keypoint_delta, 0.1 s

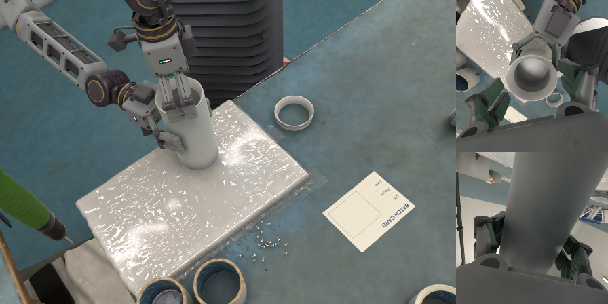R -149 630 473, 85 -1 -53, 53 -1 85, 89. L -155 535 477, 0 100 0, -19 0 98, 99. Camera 742, -10 84 54, 99 12 0

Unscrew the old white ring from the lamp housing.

R500500500505499509495499492 L498500500532500505470502501
